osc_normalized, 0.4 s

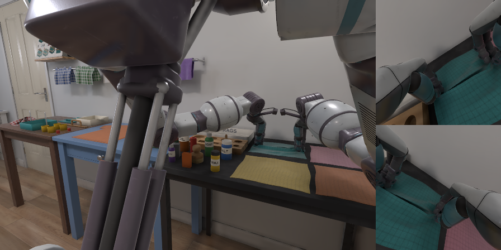R 834 -200 802, 0 -1 -100, 100 0 0, 0, tips 22 51 152, 31 68 154, 6 64 153. L 836 -16 803, 1 -1 -100, -100 0 -1, 0, tips 18 -55 149, 31 -59 154, 6 -64 152. Base. Camera -241 -165 1120, 86 46 -21, 47 -88 -1

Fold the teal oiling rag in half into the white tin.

[0.002, -0.002, 0.187, 0.000, 0.000, 0.000, 1.00, 0.000, 0.000, 0.000, 0.000, 0.000, 0.000, 0.000, 0.000, 0.000, -0.005, -0.001, 0.182, 0.000, 0.000, 0.000, 1.00, 0.000, 0.000, 0.000, 0.000, 0.000, 0.000, 0.000, 0.000, 0.000, 0.000, 0.000, 0.000]
